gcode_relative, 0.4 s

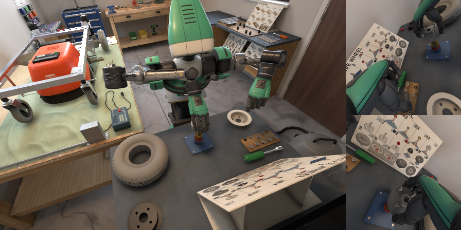R 471 -32 148, 1 1 -100, 100 4 1, 74, tips 15 3 125, 21 92 125, 4 93 125, -12 89 122, -27 89 109. L 463 194 185, 0 -1 -100, -76 65 -1, 27, tips 16 -18 107, 16 -76 107, 6 -44 74, -10 -40 66, -22 -39 59. Base. Camera 959 -212 690, -72 8 -69, 17 98 -7

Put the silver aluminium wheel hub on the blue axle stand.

T1 G91 G1 X-0.8 Y-5.0 Z-16.5 A0.0 B0.5 C-0.5 S59.3
T2 G91 G1 X0.0 Y0.0 Z0.0 A0.0 B0.0 C0.0 S26.9
